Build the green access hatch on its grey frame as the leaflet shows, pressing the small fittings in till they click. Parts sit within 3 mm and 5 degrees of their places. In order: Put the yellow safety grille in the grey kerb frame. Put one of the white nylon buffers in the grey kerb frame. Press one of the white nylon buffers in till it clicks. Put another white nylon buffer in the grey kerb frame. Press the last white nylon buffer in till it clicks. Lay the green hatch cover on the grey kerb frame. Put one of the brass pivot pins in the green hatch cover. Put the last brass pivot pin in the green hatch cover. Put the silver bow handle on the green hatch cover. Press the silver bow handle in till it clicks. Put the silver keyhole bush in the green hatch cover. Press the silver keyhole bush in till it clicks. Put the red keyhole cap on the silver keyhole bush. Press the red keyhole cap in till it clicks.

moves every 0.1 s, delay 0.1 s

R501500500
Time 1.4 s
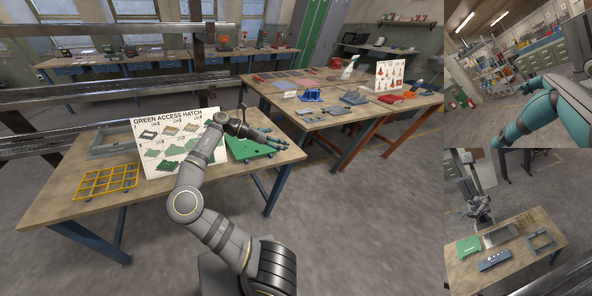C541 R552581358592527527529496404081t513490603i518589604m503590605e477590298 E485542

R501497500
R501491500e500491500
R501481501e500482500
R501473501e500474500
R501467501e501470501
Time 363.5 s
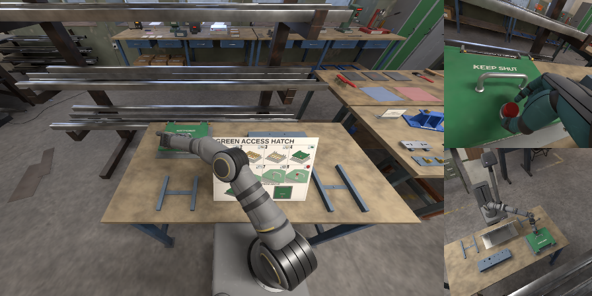C548 R446649392468591527564500577020t512517604i512562605m505536562e508587313 E500549

Rt500505500i500496500
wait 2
Rt500504500i500496500
Rt500502500i500496500
Rt500499500i500496500
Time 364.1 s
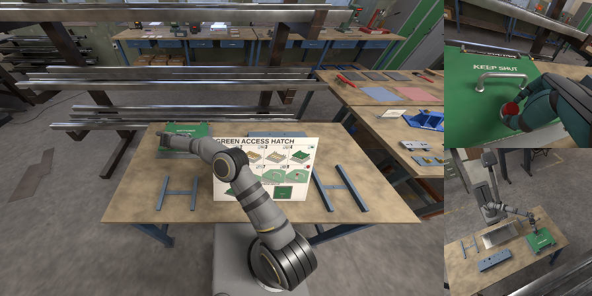C548 R446649392468591527564500577014t512521605i513558605m505536562e508587313 E500549

Ri500496500
Ri500496500
Rt500502500i500499500
Rt501508498i501495498m500500499
Rt501514497i502489497m500500497
Rt501516495i502486495
Rt501514496
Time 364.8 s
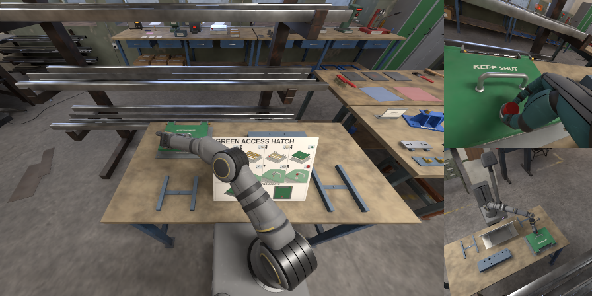C548 R446650392468591527564500577010t513523604i513554605m505536560e508587313 E500549

R501498500t501514496i502486495m500500497
R501497500
R501496500
Rm500500497
R501496500
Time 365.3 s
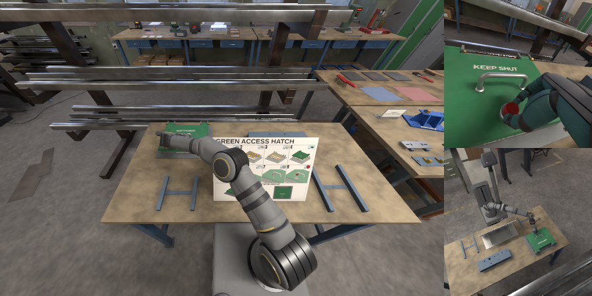C548 R446649392468591527564500577010t512523604i513554605m505537557e508587313 E500549

R501496500500500500500
Rt502515496m500501498
hold
hold
Rt501507498i501493498
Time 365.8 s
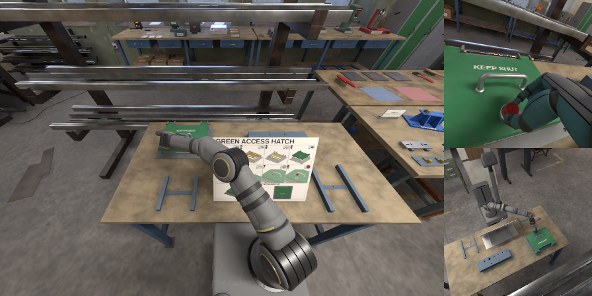C548 R446649392468591527564500576010t512523604i513554605m505538553e508587313 E500549

R501497499t500499500i500499500m500499501
Ri500501500
Rt500499500i500502500
R501500499t500498500i500502500
Rt500497500i500503500
Rt501495500i500505500m500500502
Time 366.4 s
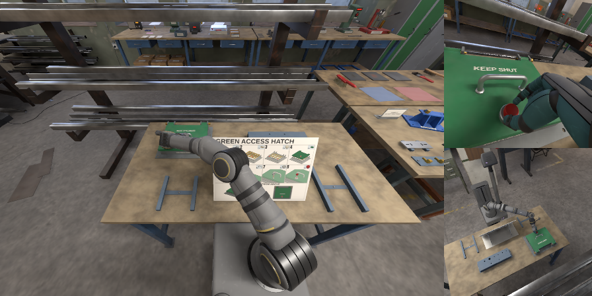C548 R446648392468591527564500577013t512521604i513556605m505537554e508587313 E500549

Ri500505500m500500505
Rm500500505
Ri500502500m500500505
Rm500500504
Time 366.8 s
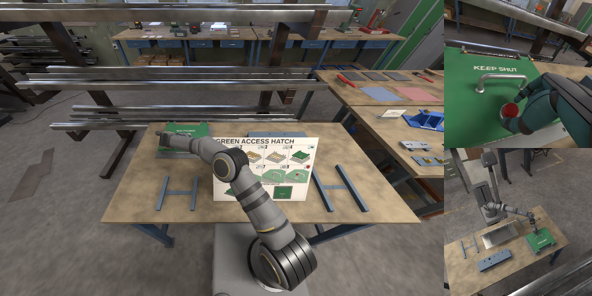C548 R446649392468591527564500577020t512517604i513561605m505536558e508587313 E500549

R501500500m500500502
Rm500500502
hold
R501500500
hold
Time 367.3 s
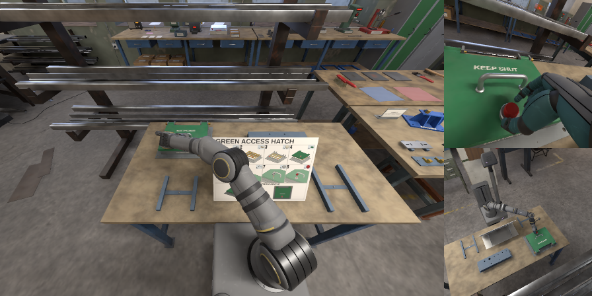C548 R446649392468591527564500577021t512516604i513562605m505536562e508587313 E500549

hold
R503495499t500494500i500506500
R504489498t500489500i500511500
R506482496t500484500i500516500
R507477494t500486500i500513500
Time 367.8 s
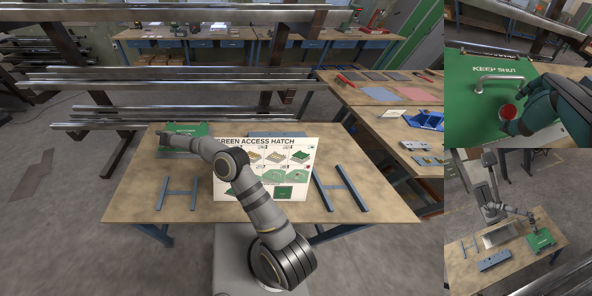C548 R447647391468591527564500577031t512510604i513570605m505536562e508586312 E500549

R507468491
R506461487
R504455479
R502452470i500501500
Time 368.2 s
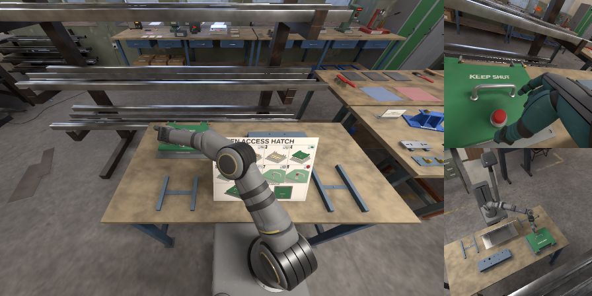C548 R449637388468591527564500577047t512498604i513580605m505536562e511579310 E500549

R501452463
R501453459
R502455457e514471477
R502457457e513474477
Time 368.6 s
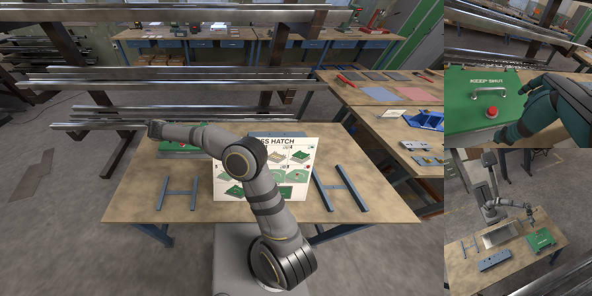C548 R448621376468591527564500577048t512498604i512581605m505536562e515568304 E500549

R501463461e511479480
R501471468
R501482480
hold
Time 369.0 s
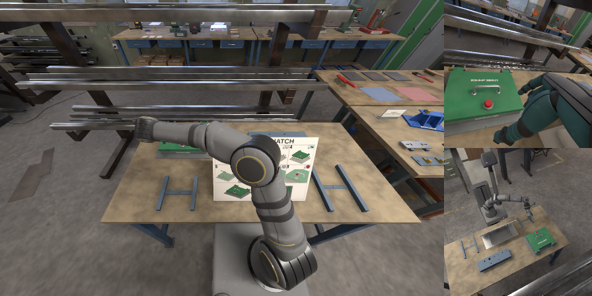C548 R448609364468591527564500577048t512498604i512581605m505536562e519560297 E500549

R501496497
hold
hold
hold
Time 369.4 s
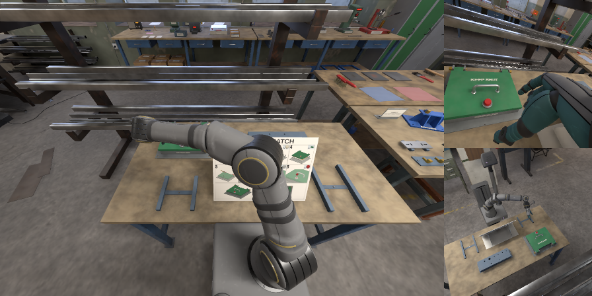C548 R448608362468591527564500577048t512498604i512581605m505536562e519558295 E500549

hold
hold
hold
hold
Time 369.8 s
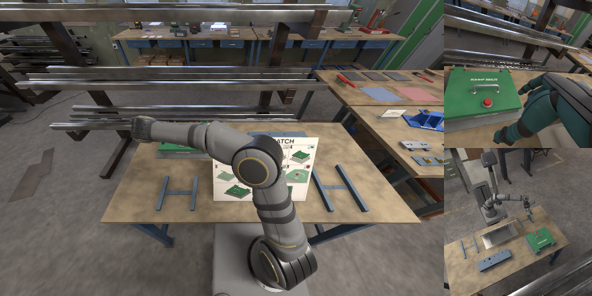C548 R448608362468591527564500577048t512498604i512581605m505536562e519558295 E500549

hold
hold
hold
hold
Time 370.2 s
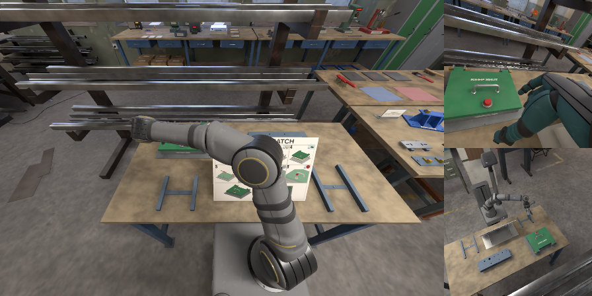C548 R448608362468591527564500577048t512498604i512581605m505536562e519559295 E500549

done
